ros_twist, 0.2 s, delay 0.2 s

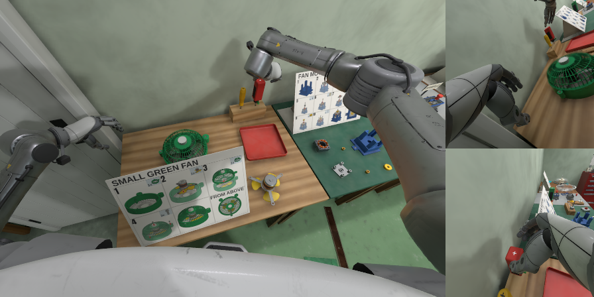R 859 -117 256, 58 21 -79, 34 -94 0, 60, tips 12 13 134, 25 89 135, 6 89 135, -11 90 131. L 500 459 203, 31 -15 -94, -85 39 -35, 64, tips 12 -11 134, 25 -91 135, 6 -91 135, -11 -91 131. Base. Head 5 56. Camera 127 8 730, 56 4 -83, 8 -100 0

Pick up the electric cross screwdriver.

right_twist: {linear: {x: 0.040, y: 0.011, z: -0.136}, angular: {x: 0.00, y: 0.00, z: 0.00}}
right_gripper: {position: 0.045}
right_thumb: {thumb_x: 0.003, thumb_y: 0.015, thumb_z: 0.000}
right_index: {index_x: 0.000, index_y: -0.022, index_z: 0.000}
right_middle: {middle_x: 0.000, middle_y: -0.023, middle_z: 0.000}
right_ring: {ring_x: 0.000, ring_y: -0.022, ring_z: 0.000}
left_twist: {linear: {x: 0.000, y: 0.000, z: 0.000}, angular: {x: 0.00, y: 0.00, z: 0.00}}
left_gripper: {position: 0.064}
left_thumb: {thumb_x: 0.000, thumb_y: 0.000, thumb_z: 0.000}
left_index: {index_x: 0.000, index_y: 0.000, index_z: 0.000}
left_middle: {middle_x: 0.000, middle_y: 0.000, middle_z: 0.000}
left_ring: {ring_x: 0.000, ring_y: 0.000, ring_z: 0.000}
cmd_vel: {linear: {x: 0.000, y: 0.000}, angular: {z: 0.00}}
head: {pan: 0.00, tilt: 0.00}
